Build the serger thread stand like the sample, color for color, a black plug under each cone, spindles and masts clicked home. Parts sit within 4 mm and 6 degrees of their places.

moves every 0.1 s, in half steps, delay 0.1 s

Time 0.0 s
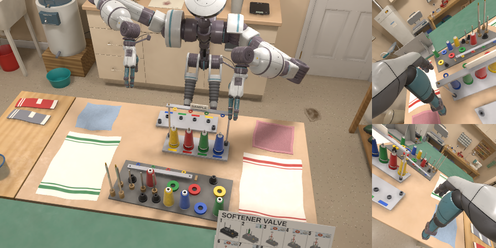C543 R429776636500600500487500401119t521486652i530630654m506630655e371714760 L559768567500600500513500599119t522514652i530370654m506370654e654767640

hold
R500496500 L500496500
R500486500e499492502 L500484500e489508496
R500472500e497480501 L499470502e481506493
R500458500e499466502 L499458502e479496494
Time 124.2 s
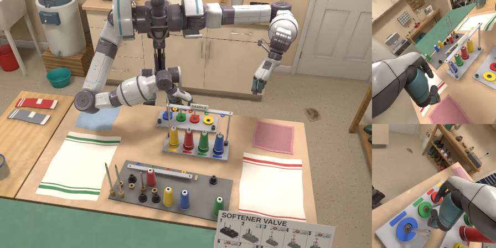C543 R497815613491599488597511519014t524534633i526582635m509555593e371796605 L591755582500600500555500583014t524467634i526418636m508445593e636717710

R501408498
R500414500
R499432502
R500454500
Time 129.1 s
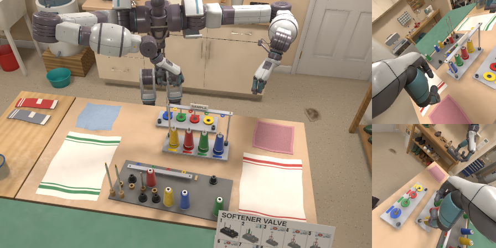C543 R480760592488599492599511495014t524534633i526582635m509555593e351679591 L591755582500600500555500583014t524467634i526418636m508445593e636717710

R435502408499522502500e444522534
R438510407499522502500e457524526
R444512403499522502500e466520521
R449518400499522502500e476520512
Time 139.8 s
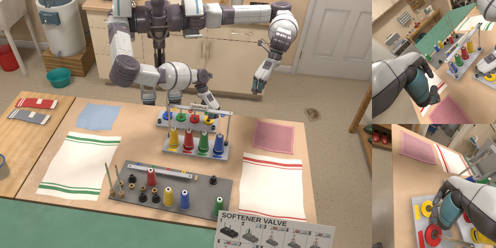C543 R535823606486599505565513425000t524542633i528567635m509556578e434719569 L591755582500600500555500583014t524467634i526418636m508445593e636717710

R499506502
R499508502
R500510500
R500510500
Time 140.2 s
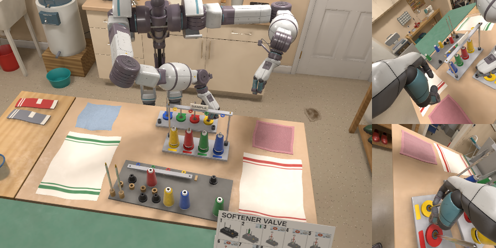C543 R535824606486599505565513425000t524542633i528567635m509556578e434720569 L591755582500600500555500583014t524467634i526418636m508445593e636717710

R500506500
Ri500496498
hold
hold
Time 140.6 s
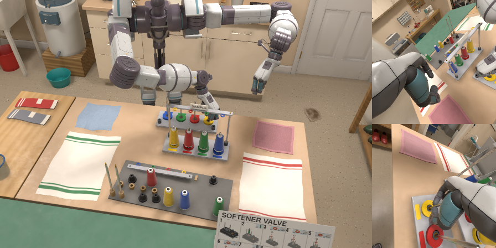C543 R535825606486599505565513425000t524542633i528567635m509556578e434721569 L591755582500600500555500583014t524467634i526418636m508445593e636717710

R502512501e494528500
R502524501e487556501
R500534500e488556502
R498532499t500505498i500497499
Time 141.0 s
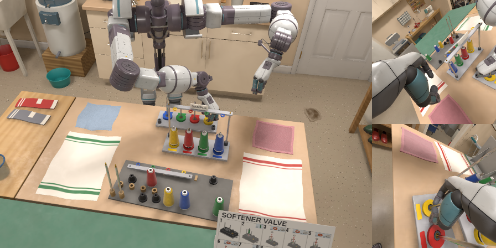C543 R535828606486599505565513425000t524542633i528567635m509556578e432728569 L591755582500600500555500583014t524467634i526418636m508445593e636717710

R497530501i501497499
R496526499
R496514499
R496500499
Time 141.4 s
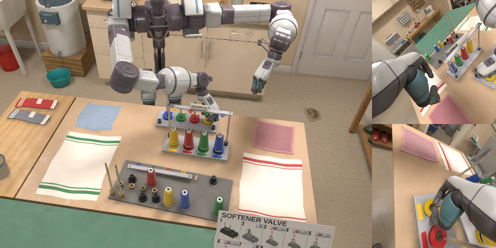C543 R535829606486599505565513425000t523542633i528567635m509556578e432729569 L591755582500600500555500583014t524467634i526418636m508445593e636717710

R497490497
R497484497
R499484497
hold
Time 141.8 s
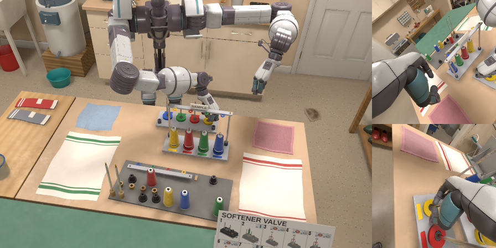C543 R535827606485599505565513425000t524542634i528567635m509556578e432728569 L591755581500600500555500583014t524467634i526418636m508445593e636717710

hold
hold
R500500500
hold
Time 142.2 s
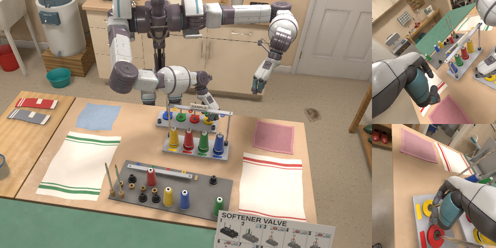C543 R535826606486599505565513425000t524542634i528567636m509556578e431728569 L591755582500600500555500583014t524467634i526418636m508445593e636717710

hold
hold
R500500500500500500500
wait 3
Rt500504498
R500498500t500502499i500498499
R500496500t500499500i500501500
hold
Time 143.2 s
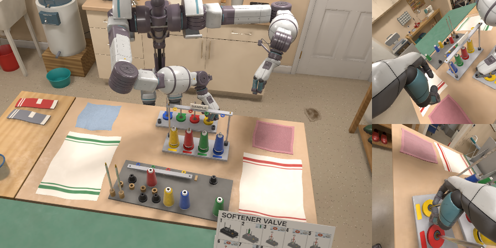C543 R535826606486599505565512425000t524542634i528568636m509556578e431728569 L591755582500600500555500583014t524467634i526418636m508445593e636717710

Rt500499500i500501500
Rt500499500i500501500
Rt500498500i500502500
Rt500495500i499506500m500500502
Rt500493500i498511500m500499507
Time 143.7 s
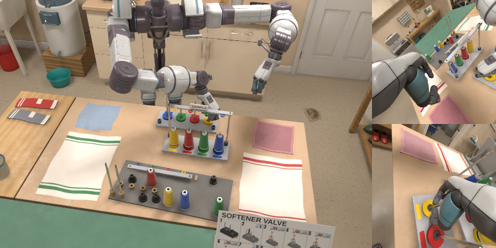C543 R535826606486599505565513425003t524540634i528570636m509556578e431728569 L591755582500600500555500583014t524467634i526418636m508445593e636717710

Rt500492500i498512500m500498509
Rt501496500m500498509
Rm500500507
Rt500501500m500501505
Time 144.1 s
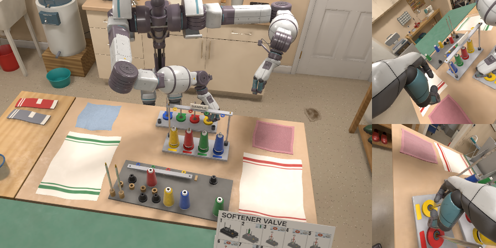C543 R535826606486599505565513425015t524532634i526582636m509554589e431728569 L591755582500600500555500583014t524467634i526418636m508445593e636717710

R500490500
R500476500
R499448497
R499420497e493444497
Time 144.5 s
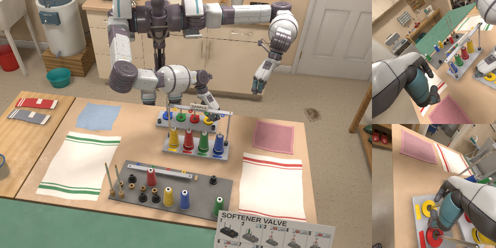C543 R535823606486599505565513425015t524533634i526583636m509555592e430725568 L591755582500600500555500583014t524467634i526418636m508445593e636717710

R500400500m500500501e490428498
R500396500e489428500
R500414500e489442500
R500440500
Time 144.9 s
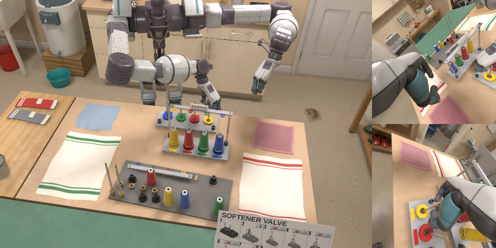C543 R535805606487599505565512425015t524533634i526583636m509555593e428714568 L591755582500600500555500583014t524467634i526418636m508445593e636717710

R501468498
R501486498
R500498500
hold
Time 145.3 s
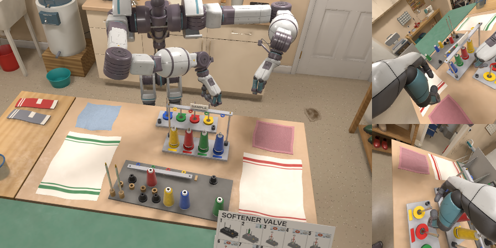C543 R535796606486599505565513425015t524533634i526583636m509555593e427708568 L591755582500600500555500583014t524467634i526418636m508445593e636717710

hold
Rt500499501i499502503m500500501
Rt501491511i499513513m499502516
Rt501474519i501530519m498520544
Rt500465517i506539514m499549556
